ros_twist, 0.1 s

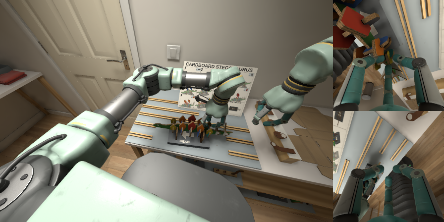R 473 -225 237, 0 0 -100, -98 -22 0, 24, tips 0 -20 146, 17 10 146, -17 10 146. L 472 -61 138, 0 -3 -100, 97 23 -1, 22, tips 0 20 146, 16 -10 146, -16 -9 146. Base. Camera 100 26 586, 62 23 -75, 35 -94 0

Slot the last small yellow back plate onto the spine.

right_twist: {linear: {x: 0.000, y: 0.000, z: 0.000}, angular: {x: 0.00, y: 0.00, z: 0.00}}
right_gripper: {position: 0.024}
right_thumb: {thumb_x: 0.000, thumb_y: 0.000, thumb_z: 0.000}
right_index: {index_x: 0.000, index_y: 0.000, index_z: 0.000}
right_middle: {middle_x: 0.000, middle_y: 0.000, middle_z: 0.000}
left_twist: {linear: {x: -0.006, y: 0.030, z: 0.114}, angular: {x: 0.00, y: 0.00, z: 0.00}}
left_gripper: {position: 0.024}
left_thumb: {thumb_x: 0.000, thumb_y: 0.000, thumb_z: 0.000}
left_index: {index_x: 0.000, index_y: 0.000, index_z: 0.000}
left_middle: {middle_x: 0.000, middle_y: 0.000, middle_z: 0.000}
cmd_vel: {linear: {x: 0.000, y: 0.000}, angular: {z: 0.00}}
